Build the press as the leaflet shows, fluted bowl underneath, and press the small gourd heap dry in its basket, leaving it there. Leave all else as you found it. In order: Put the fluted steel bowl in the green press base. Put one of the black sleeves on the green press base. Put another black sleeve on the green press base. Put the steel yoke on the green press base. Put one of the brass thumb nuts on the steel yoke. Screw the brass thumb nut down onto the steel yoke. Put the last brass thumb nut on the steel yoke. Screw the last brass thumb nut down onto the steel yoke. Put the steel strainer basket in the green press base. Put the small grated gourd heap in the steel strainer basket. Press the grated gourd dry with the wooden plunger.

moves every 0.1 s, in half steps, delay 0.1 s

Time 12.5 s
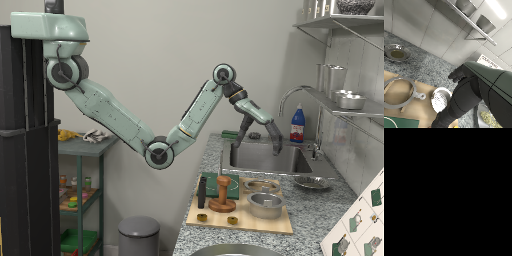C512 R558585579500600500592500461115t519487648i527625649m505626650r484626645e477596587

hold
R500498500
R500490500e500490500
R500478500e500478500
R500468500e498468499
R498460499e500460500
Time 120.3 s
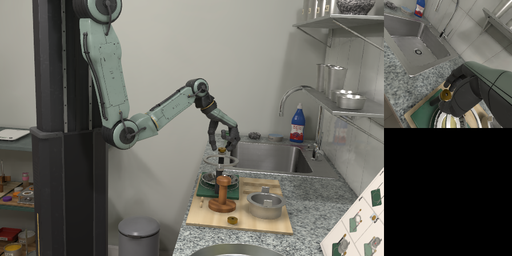C512 R534602639499600500592501538037t520528649i531585650m508584650r487548576e444578576

R502500501504432497500
R502500501503432499500r500500502
R500498500500432500500
R501498498500432500500
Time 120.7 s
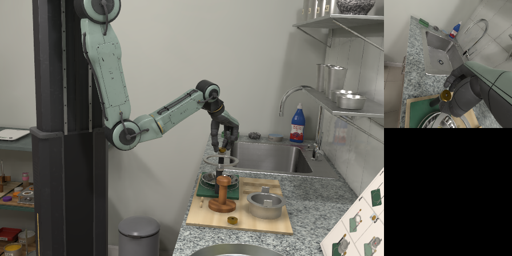C512 R534602639500600500561500579037t520528649i531585650m508584650r487548580e449578575

R501498498502428501500
R502498501502424501500
R502500501502420501500
R503500499502416501500
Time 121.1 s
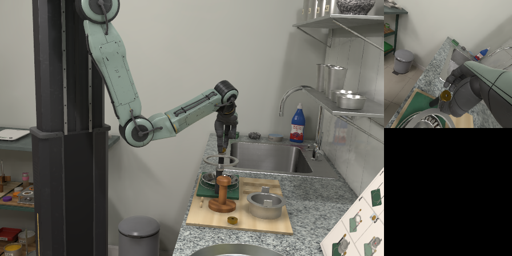C512 R534602639500600501507499600037t520528649i531585650m508584650r487548580e461574578

R501498498500416500500
R500498500500424500500
R499498502500438500500
R500498500499466502500
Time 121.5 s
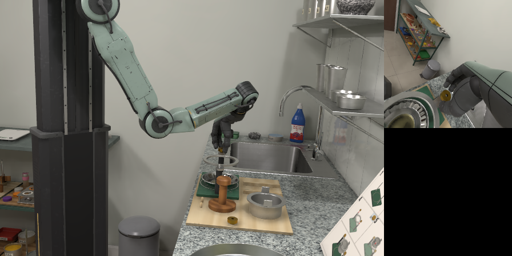C512 R534602638500600501452499588037t520528649i531585650m508584650r487548580e476567583

R500498500499490502500
hold
hold
Rt500502500i500499500m500498500
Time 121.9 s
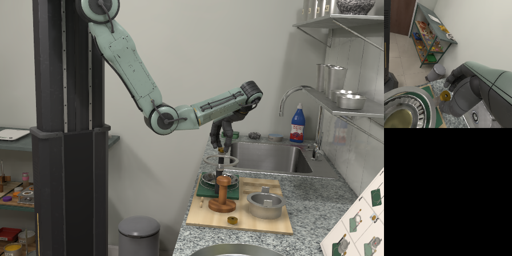C512 R534602638499600501448499585037t520528649i531585650m508584650r487548580e477566584

R500502500t500505500i500496500m500495500
Ri500496500
Rt500505500i500496500m500495500
Rt499499500i500496500m500496500
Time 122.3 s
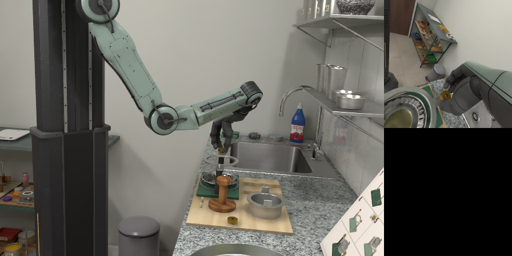C512 R534602638499600501448499585029t520532649i531581650m508579650r487548580e477566584

Ri500496500
Rt500507499i500498500m500497499r500500499
Rt501519495i499495498m499493497r500500497
R501502498t502524493i499492497m499490496r500500496
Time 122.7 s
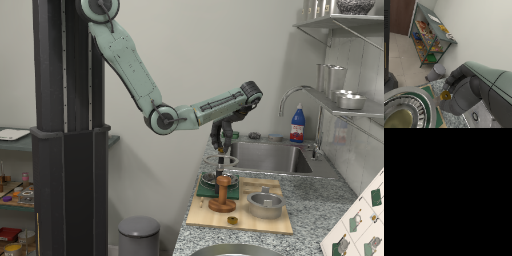C512 R534602638499600501448499585025t520533649i531577649m508577650r487548579e477566584

Ri499493498
R499502502t501522493i499492498m500488495r500500496
Rt501520494
R499504502500506500500i499493498m500489496r500500497
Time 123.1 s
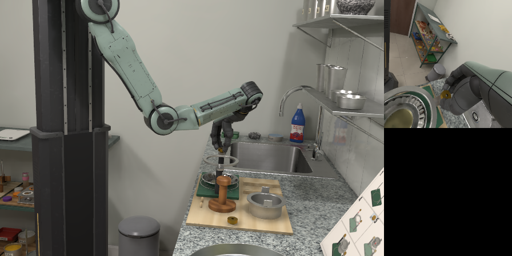C512 R534602638499600501448499585022t520535648i530575649m508577649r487548574e477566584

R499504502500530500500t501519494i499494498r500501497
R499502502500556500500t501518495i499495499m499490497r500501497
R499502502500574500500r500501497
R499504502500584500500t500517496i499496499m499491497r500501497
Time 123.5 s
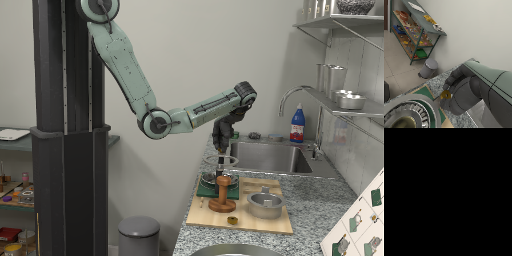C512 R534602638499600501483499598023t520535648i531576649m508578650r487549570e468571580

R499504502500584500500t500516496
R500504500500582500500t500515496r500501498
R500504500500580500500t500514497i499497499m500491497r500502499
R500502500500576500500t500513497m500492497
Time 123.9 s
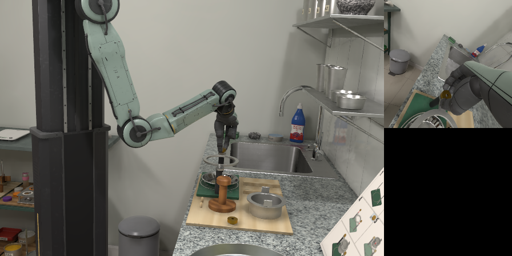C512 R534602639499600501543500590023t519535648i530576649m508578650r487551568e453577576

R500504500500570500500
R500504500500568500500t500512497
R501502498498570499500i500497499
R501504498498570499500
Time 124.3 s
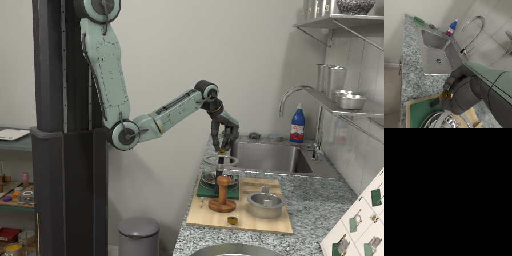C512 R534602639499600501583500556024t519535649i530577649m508578650r487552567e445578575

R501504498500568500500
R501502498499570502500
R501502498497570501500
R499504497497570501500
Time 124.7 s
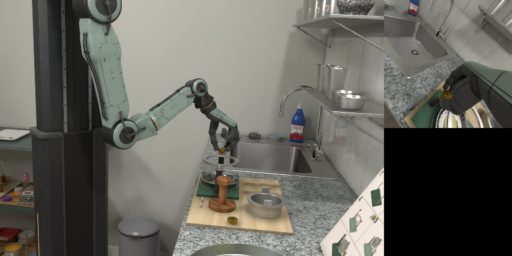C512 R534602639499600501600501506024t520535649i531577649m508578650r487552567e445578579

R499504497499574502500t500513496i499496499
R499502497499580502500
R499502497497580501500
R499502497497572501500t500515496i499494499m499490497
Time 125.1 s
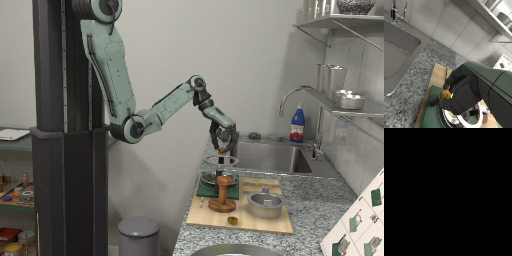C512 R534603639500600502586501450024t520535648i531577649m508578650r487552567e451575590

R498502499499558502500t500517496
R499502497499530502500m500490496
R497502496499508502500t499516496
Rt499514496i499495499m500491497
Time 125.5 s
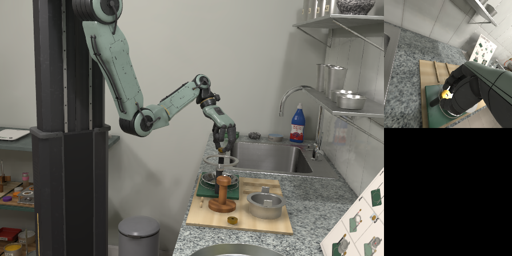C512 R534602639500600501570501428023t520535649i531576649m508578650r487552567e455572596

Rt499513497i499496499m499493498
R498502499t499509498i499497499m500495499
R498500499t500502500i500499500m500499500
R496498498499490502500t500499500i500501500m501500500
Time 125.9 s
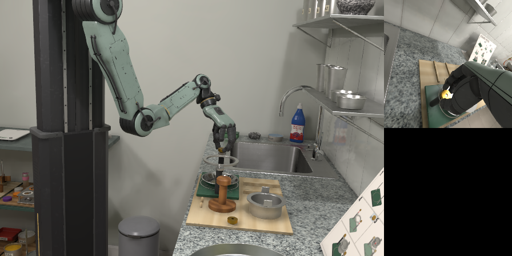C512 R534602639500600501570501428024t520534649i531577650m509578650r487552567e456572596

R496498498500466500500m500500499
R498498499500442500500m500501499
R498498499502426501500t499499500i500501500
R498498499503420499500t500496500i500503500m500504500
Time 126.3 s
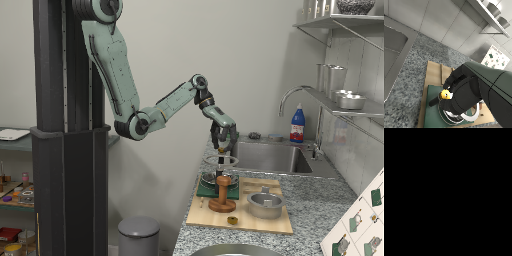C512 R534602639499600500591501459027t520533649i531579650m509580649r487552567e450575588

R500500500502422496500t500494500i500507500m500505500r500498504
R499500502501426498500t500496500i500507500r500499506
R499498502503428499500i500504500r500499506
R500498500503428499500i500501500r500499507
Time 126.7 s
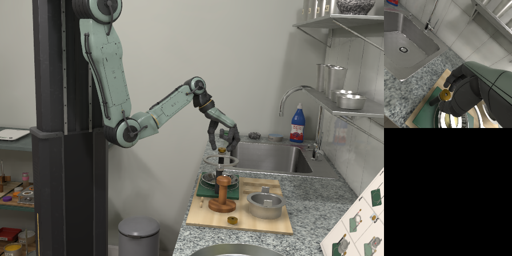C512 R534602639499600500598501522038t520528649i531586650m509584649r487550574e445578579

R501498498503430499500i500499500r500499506
R501498498504432497500r500498505
R500498500504432497500i500499500
R500500500503432499500
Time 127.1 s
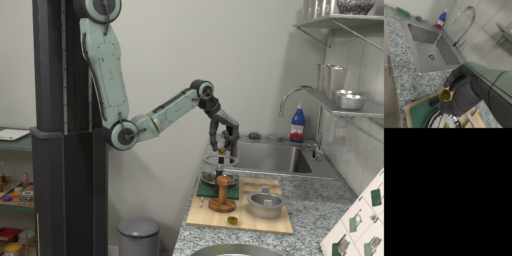C512 R534602639500600501578500563038t520528649i531585650m509584649r487548579e445578575

R502498501500432500500
R502498501500430500500
R502498501502426501500
R501498498502422501500
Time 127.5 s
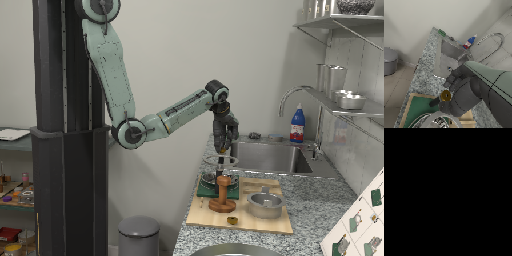C512 R534602639499600500534500594038t520528649i531585650m509584649r487548580e455576576

R501498498503418499500
R501500498500416500500
R502500501500418500500
R502498501500426500500
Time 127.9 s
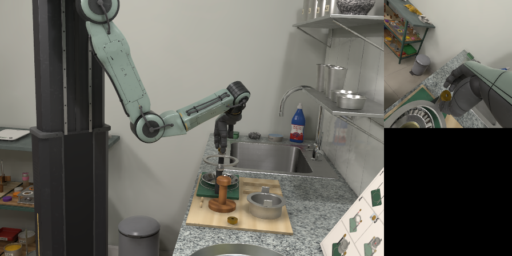C512 R534602638500600501472499596038t520528649i531585650m509584649r487548580e470570581

R500498500499442502500
R500498500499470502500
hold
hold
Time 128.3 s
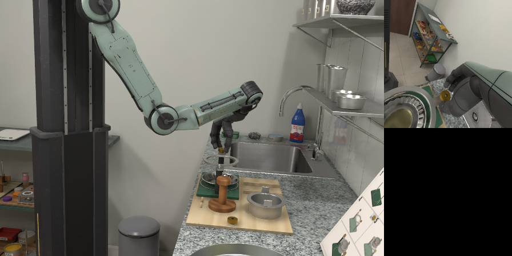C512 R534602638500600501447499585038t520528649i531585650m509584649r487548580e477566584

Rt500502500i500499500
Rt500505500i500496500m500496500
R500502500t499506500i500495500
Rt499505500i500495500m500496500
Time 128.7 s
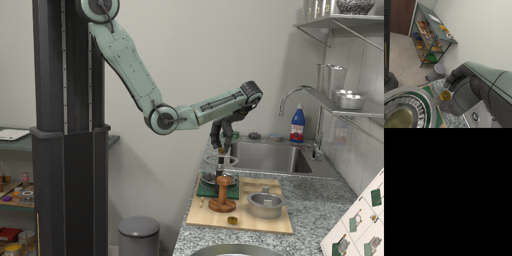C512 R534602638499600501448499585031t520532649i531581650m509582650r487548580e477566584

Rt500504500i500495500m500496500
Rt500501499i500499500m500499500
Rt500506498i500499499m499499499r500500499
Rt501515496i499495498m499495498r500500497
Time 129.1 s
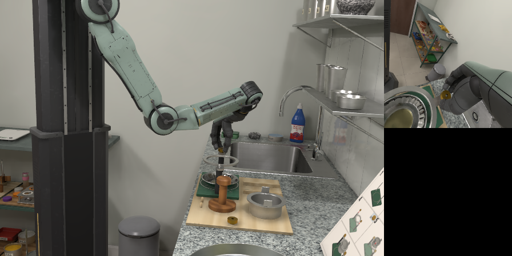C512 R534602638499600501448499585027t519533649i531578650m508580649r487548579e477566584

Rt502522494i499491498m499491497r500500496
R499500502t503527491i498490497m500489496
Rt502525492r500500496
R498502504t502524492i499490497
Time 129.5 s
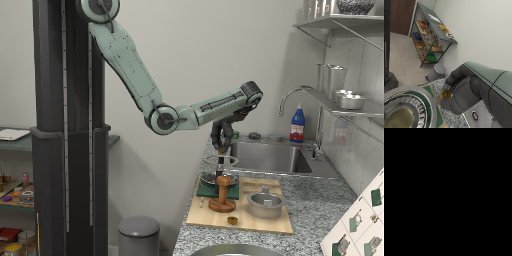C512 R534602638499600501448499585022t520536648i530576649m508578649r487548575e477566584

R498504504500502500500t502522494i499491498m499491497r500500497
R499504502500522500500t502521494i499492498r500501497
R499504502500548500500t502519494i499493498m500492497r500501497
R498504504500570500500t501517495i499494498m500493498r500501497
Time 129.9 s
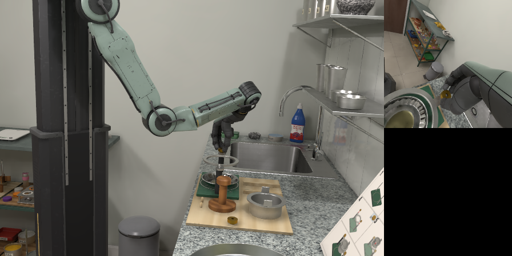C512 R534602638499600500464500593022t519536648i531576649m508578649r487549571e473568582

R498504504500582500500t501515495m500494498r500501497
R499504502502586501500t501515496i499495499
R499504502502584501500m500495498r500502499
R499502502500580500500t502516496m500494498r500502499
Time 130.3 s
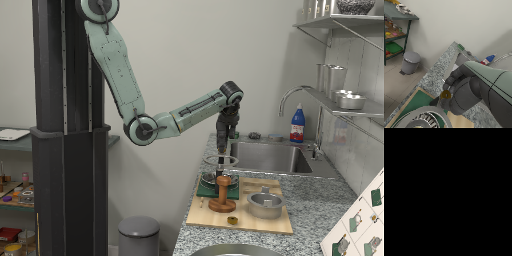C512 R534602638499600501526499597023t519535648i531576649m508578649r487550568e457575577

R501502503498576499500
R502504501500572500500
R500504500501568498500
R502502501498568499500t502514496
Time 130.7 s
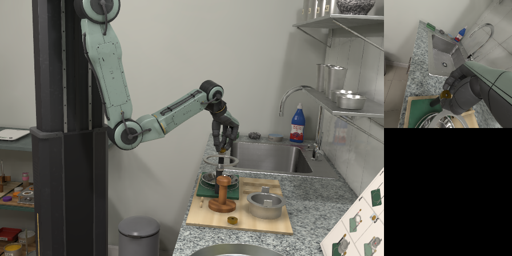C512 R534602639499600501572500569022t519536648i531576650m508579649r487552567e446578575

R502502501498570499500
R502504501500570500500
R500504500500568500500t501513496m500494498
R501502498498570499500
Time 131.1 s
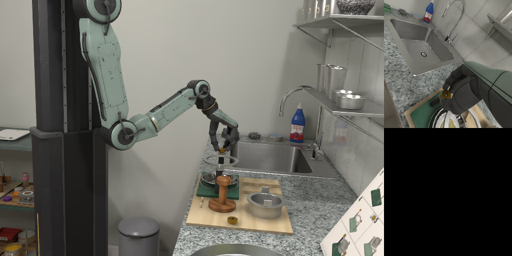C512 R534602639499600502597500524022t519536648i531576650m508579649r487552567e444578577

R503502499497572501500t501513497
R503502499497574501500
R501502498499578502500
R501502498499580502500
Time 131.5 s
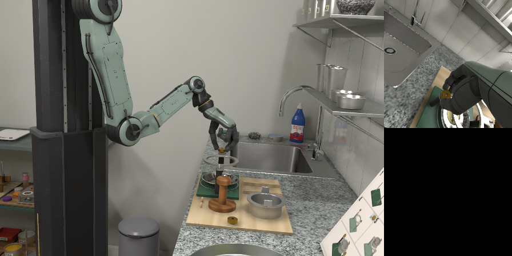C512 R534602639500600502595501468023t520536648i531576650m508578649r487552567e448576586

R501502498497574501500
R499502497497564501500
R499502497499538502500
R499502497499514502500t501512497i499495499m500495499
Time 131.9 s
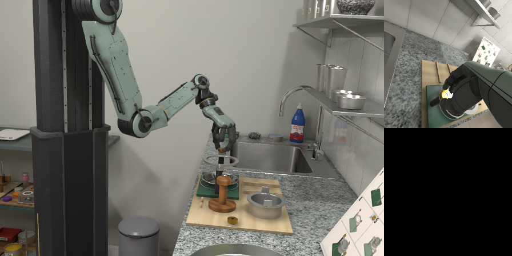C512 R534602639500600501570501429023t519535649i531576650m508578649r487552567e455572595

hold
hold
R499500497t501509498i499497499m500496499
R499498497499494502500t500503499i500499499m500499499
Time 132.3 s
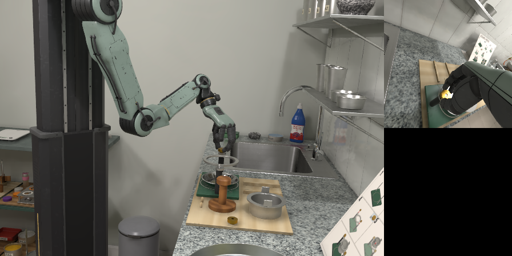C512 R534602639500600501570501428023t520535649i531576650m509578650r487552567e456572596

R499498497500472500500t500499500i500501500m500500499
R499498497500446500500m500501500
R498498499500428500500t499500500i500501500
R498500499503420499500t499500500i500501500m500502500
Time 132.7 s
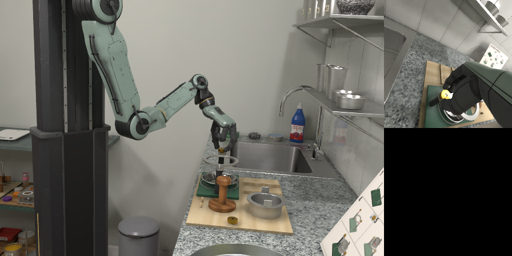C512 R534602639499600500590501456026t520533649i531578650m509579649r487552567e451575589

R498500499503420499500t499498500i500502500m500503500
R500500500501424498500t500494500i500507500m500506500r500499503
R500500500501428498500r500497507
R500498500503430499500i500504500m500502500r500497508
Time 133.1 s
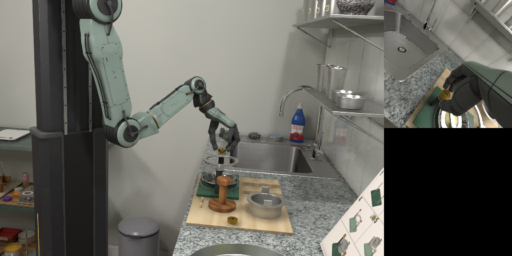C512 R534602639499600500599501512036t519529649i531584650m509585649r487550570e445578579

R500498500504430497500r500498508
R500498500504430497500
R500498500503430499500r500500504
R500498500503432499500
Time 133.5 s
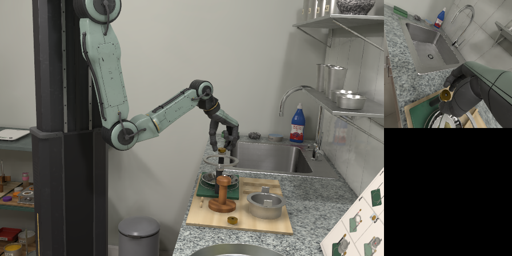C512 R534602639499600500579500561038t520527649i531585650m509585649r487548578e445578575

R500498500501432498500
R500498500500430500500
R500500500502428501500
R502500501502424501500
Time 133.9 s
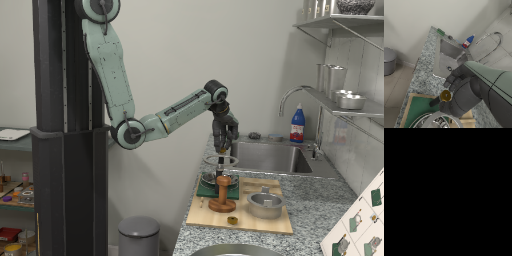C512 R534602639500600501537500593038t520527649i531585650m509585649r487548580e454576576

R503498499500420500500
R503498499500416500500
R500498500502416501500
R500498500502424501500
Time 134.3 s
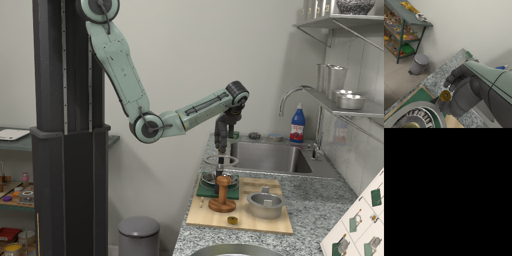C512 R534602638500600501468499595038t520527649i531585650m509585649r487548580e469570580

R500498500500438500500
R500498500499466502500
R500498500499490502500
hold
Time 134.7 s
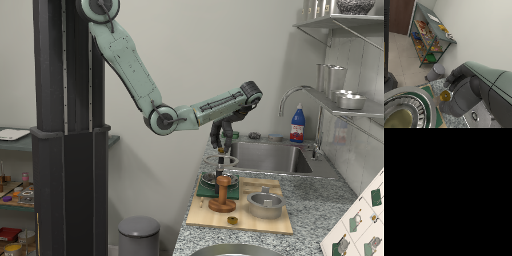C512 R534602639499600501448499585038t520527649i531585650m509585649r487548580e477566584

hold
Rt500502500i500498500m500499500
R500502500t500505500i500495500m500496500
R500504500t500505500
